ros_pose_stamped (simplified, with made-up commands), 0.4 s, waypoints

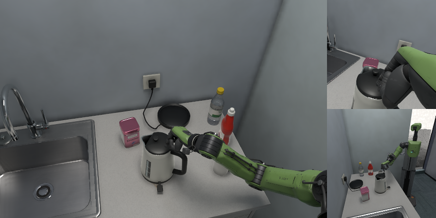R 582 -357 250, 50 5 -87, 51 -82 25, 0, tips 21 44 80, 17 48 124, 6 43 74, -10 40 66. Camera 460 295 1122, 15 -69 -71, -97 -25 3
pose: {position: {x: 0.5815, y: -0.3567, z: 0.2501}, orientation: {x: 0.920, y: 0.293, z: 0.253, w: 0.053}}
gripper: {position: 0.0000}
thumb: {thumb_x: 0.0215, thumb_y: 0.0442, thumb_z: 0.0802}
index: {index_x: 0.0172, index_y: 0.0476, index_z: 0.1244}
middle: {middle_x: 0.0058, middle_y: 0.0433, middle_z: 0.0742}
ring: {ring_x: -0.0098, ring_y: 0.0403, ring_z: 0.0661}

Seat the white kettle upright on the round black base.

pose: {position: {x: 0.6294, y: -0.4056, z: 0.2707}, orientation: {x: 0.926, y: 0.087, z: 0.368, w: -0.023}}
thumb: {thumb_x: 0.0214, thumb_y: 0.0443, thumb_z: 0.0801}
index: {index_x: 0.0165, index_y: 0.0484, index_z: 0.1249}
middle: {middle_x: 0.0058, middle_y: 0.0437, middle_z: 0.0749}
ring: {ring_x: -0.0098, ring_y: 0.0402, ring_z: 0.0660}
